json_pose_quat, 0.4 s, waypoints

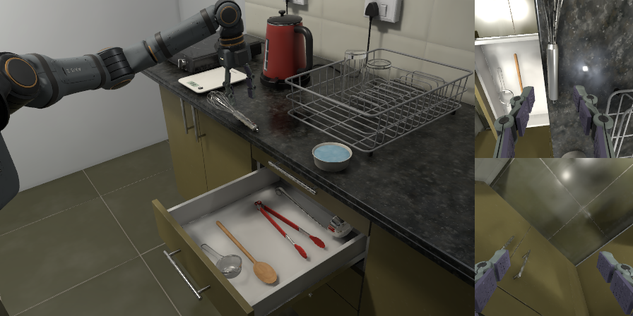R 640 -216 252, 0 0 -100, 0 100 0, 106. L 447 628 381, 10 0 -99, 74 67 8, 52. Camera 666 -417 837, -19 83 -53, 98 19 -7
{"right": {"position": [0.640, -0.216, 0.252], "rotation": [0.001, 0.000, -1.000, 0.001], "gripper": 0.106}, "left": {"position": [0.447, 0.628, 0.381], "rotation": [0.047, 0.407, 0.912, 0.021], "gripper": 0.052}}

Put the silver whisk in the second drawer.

{"right": {"position": [0.641, -0.216, 0.252]}, "left": {"position": [0.447, 0.636, 0.329], "rotation": [0.002, 0.406, 0.914, -0.001]}}
